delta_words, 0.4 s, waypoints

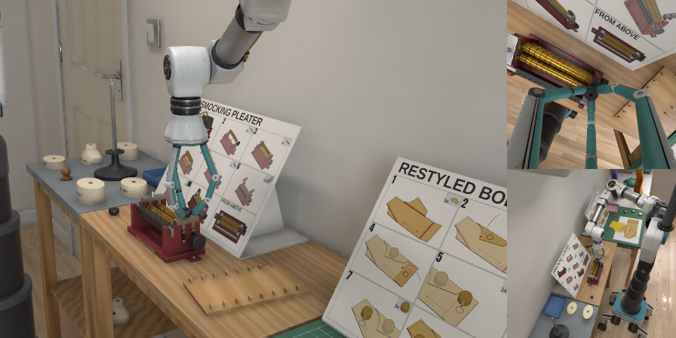R -126 403 1074, 0 100 1, 55 0 -84, 19, tips 0 -16 198, 13 8 198, -14 8 198. Camera 500, 1 28 96, 100 -3 0

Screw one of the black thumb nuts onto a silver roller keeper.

R right 0 cw 57 open 2t500524491i466482483m532482484
